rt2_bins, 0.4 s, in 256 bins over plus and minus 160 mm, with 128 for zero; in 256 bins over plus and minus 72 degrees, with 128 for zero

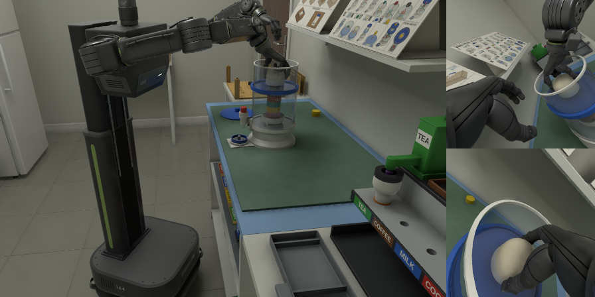R 540 219 282, 0 1 -100, 92 38 0, 69, tips 13 1 105, 20 85 106, 6 81 105, -8 34 51, -17 33 47. L 483 379 393, 31 -20 -93, -78 50 -37, 48, tips 13 -9 104, 20 -69 105, 5 -70 105, -9 -34 56, -18 -33 50. Base. Camera 814 -1079 603, -32 84 -43, 94 35 -1

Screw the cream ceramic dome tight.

0 128 128 128 127 128 156 25 128 123 128 128 130 127 128 132 128 128 128 128 128 128 129 128 128 128 128 128 128 103 128 128 128 128 128 128 128 128 128 128 128 128 128 128 128 128 128 128
